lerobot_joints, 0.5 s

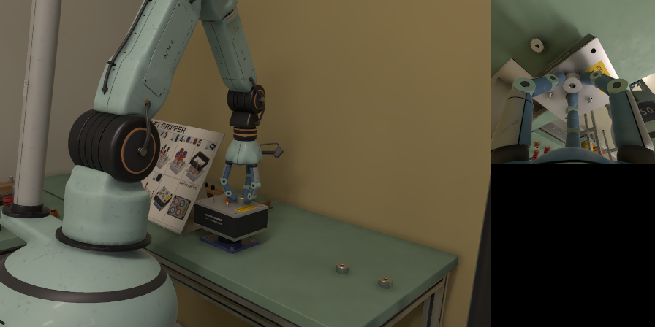R joints -11 17 120 -3 35 169, 390 75 125, 1 0 -100, -92 -39 -1, 27, tips 0 -22 147, 18 10 147, -19 11 147. Torso joints 268. Base. Camera -478 -728 472, 72 66 -22, 68 -73 5
{"j1.pos": -10.5, "j2.pos": 16.5, "j3.pos": 120.0, "j4.pos": -2.8, "j5.pos": 34.7, "j6.pos": 169.5, "grip.pos": 19, "thumb_x.pos": 0.0, "thumb_y.pos": -22.1, "thumb_z.pos": 146.5, "index_x.pos": 17.6, "index_y.pos": 10.2, "index_z.pos": 146.9, "middle_x.pos": -19.3, "middle_y.pos": 11.0, "middle_z.pos": 146.7, "t1.pos": 267.9, "forward.pos": 0.0, "left.pos": 0.0, "turn_left.pos": 0.0}

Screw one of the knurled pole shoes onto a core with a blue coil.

{"j1.pos": -10.7, "j2.pos": 14.6, "j3.pos": 119.5, "j4.pos": -2.7, "j5.pos": 37.2, "j6.pos": 169.5, "grip.pos": 18, "thumb_x.pos": 0.0, "thumb_y.pos": -21.3, "thumb_z.pos": 146.2, "index_x.pos": 16.7, "index_y.pos": 10.6, "index_z.pos": 146.4, "middle_x.pos": -19.2, "middle_y.pos": 10.8, "middle_z.pos": 146.2, "t1.pos": 267.9, "forward.pos": 0.0, "left.pos": 0.2, "turn_left.pos": 0.0}
